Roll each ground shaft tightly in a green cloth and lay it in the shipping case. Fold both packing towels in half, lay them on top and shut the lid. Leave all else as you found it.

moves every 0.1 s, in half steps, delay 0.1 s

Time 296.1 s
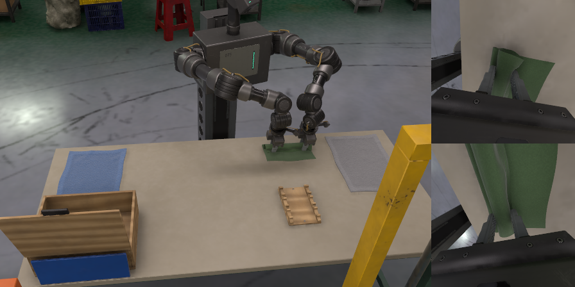C539 R579807632497596529510529405031e522717620 L614807636497596528510528405031e634712669

R501490497502500499500 L500488496
R501488494503500501500 L500486496504500500500
R500486493504500500500 L498486494504500500500
R500486496 L498486494506500501500
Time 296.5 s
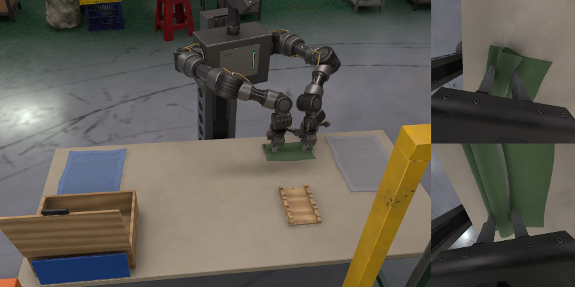C539 R579806631497595531510531405031e523716621 L615806635497595530510531405031e632711669

R500488496502500499500 L498486494
R501488497503500501500 L500488496503500501500
hold
R500494500 L500492500
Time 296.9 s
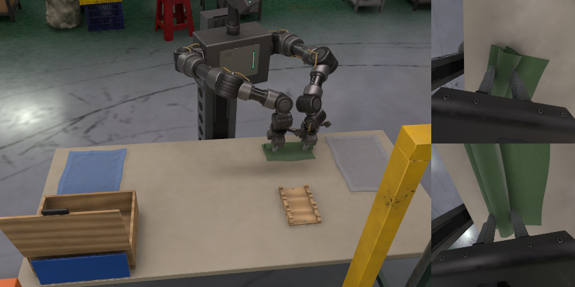C539 R579804630497594533510533406031e523716621 L615804634496594533510533406031e628711667

hold
hold
hold
hold
hold
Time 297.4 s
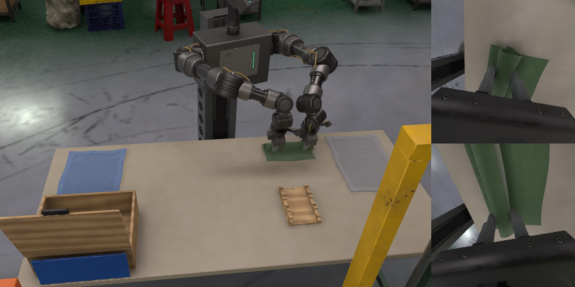C539 R579804630497594533510533406031e523716621 L615804633496594533510533406031e628711667

L499496503
R498496504
hold
L498494501
hold
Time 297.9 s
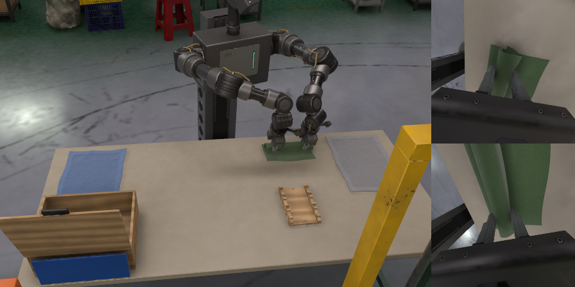C539 R579804630497594533510533406031e523716621 L615804634496594533510533406031e628711667

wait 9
R499496503 L498496504
R499498506 L499496506
R498498508 L499496510
R498496511 L499498513
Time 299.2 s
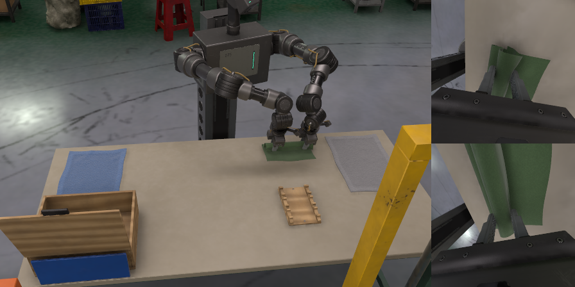C539 R579804631497594533510533406031e523716621 L615804634496594533510533406031e629711667

R497496514 L498498515
R496498517 L497498518e512492507
R496498517 L497498518e512492507
R498496515 L497498518e512492507
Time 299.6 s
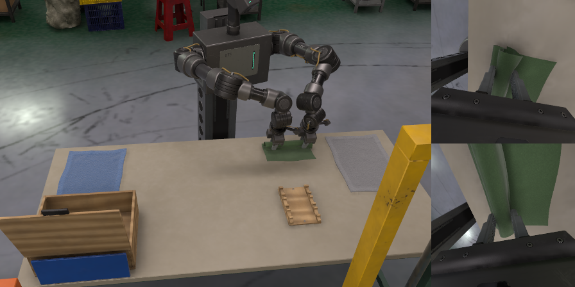C539 R578805633497594533510533406031e522716620 L614804637496594533510533406031e631710669

R497496514 L498498515
R497498514 L498498515
R498498511
L498496508
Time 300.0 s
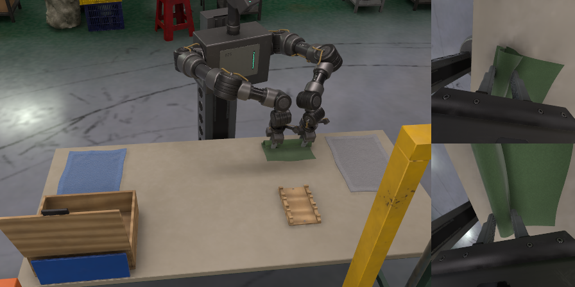C539 R578805636497594533510533406031e522716620 L614805640496595532510533406031e634709670

R498496504 L499496506
L499496503501500497500
hold
hold
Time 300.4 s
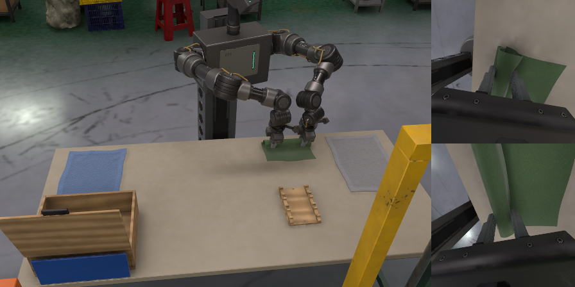C539 R578805637497594533510533406031e521716620 L614805641497594533510533406031e635709670

L499496503500500500500
hold
hold
R500496500498500501500 L500496500
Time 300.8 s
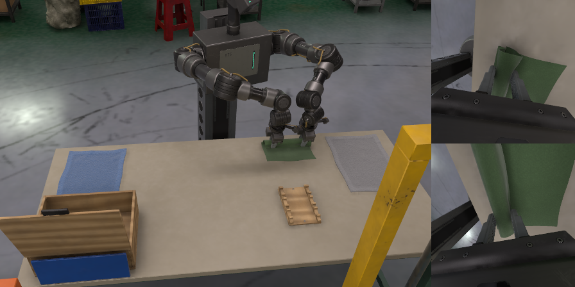C539 R578805637497594533510533406031e521716620 L614805641497595532510533406031e635709671

hold
hold
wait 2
R498496504 L498496504
R497496507 L498496508
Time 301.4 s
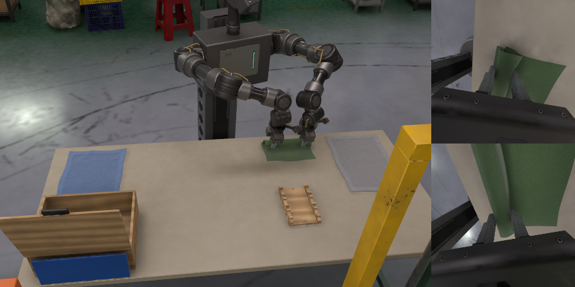C539 R578805637496595532510532406031e522716620 L614805641497595532510533406031e635709670

R498496511 L498496511
R499496513 L500496514
R499496517 L499496517
R497496518 L497496518
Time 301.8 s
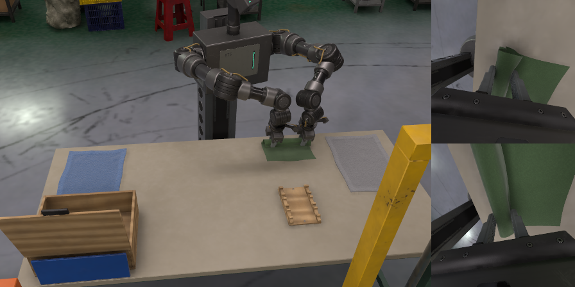C539 R578805638496595532510532406031e521716620 L614805642497595532510533406031e636709671

R497498521 L497498521
R496498519 L497498521
R497498518 L497500521
R497500518e501496502 L497500518
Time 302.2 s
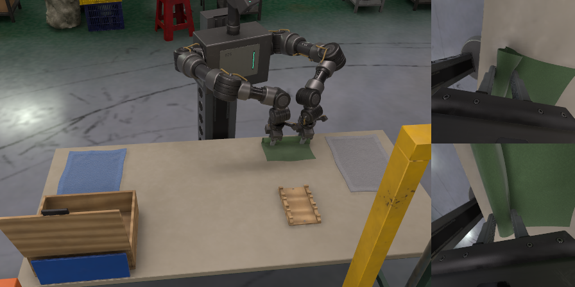C539 R577805642496595532510532406031e521717620 L613805646497595532510532406031e639709673

R499500517 L499502517
R498500515 L498500515
R499500513 L499500513
R498498508 L498498508
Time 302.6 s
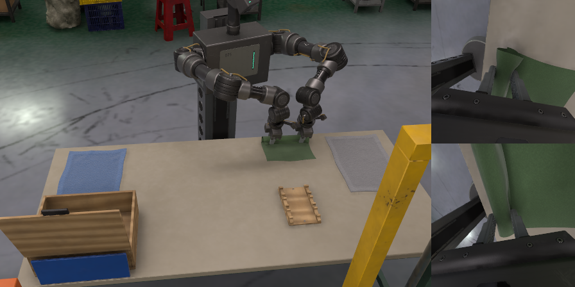C539 R577806645496595532510532406031e521717620 L613806649497595532510533406031e641709674

L499498506500500500500
R498496501
hold
hold
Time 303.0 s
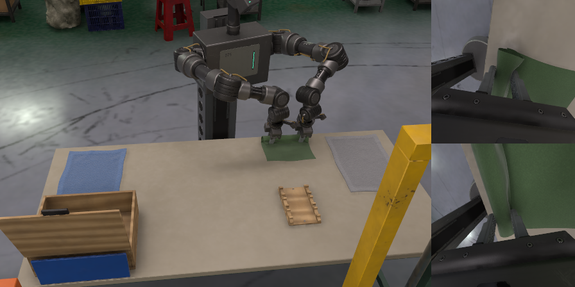C539 R577806646496595532510532406031e521718620 L613806650497595532510532406031e642710675

R500498500 L499496498
R499498498 L499498498
R500500496 L500500496
R500500493 L498500494
R501500494499500498500 L498500494
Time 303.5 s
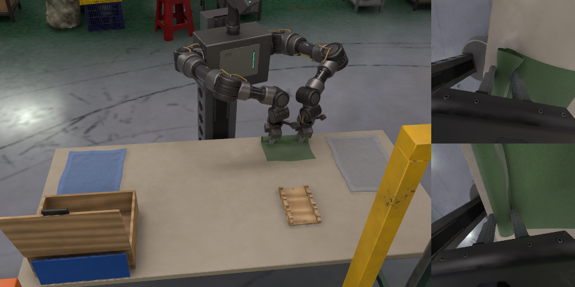C539 R577807646496595532510532406031e521718620 L613807650497595532510532406031e642710675

R501500497 L500500496
L499498498
R500496500
hold
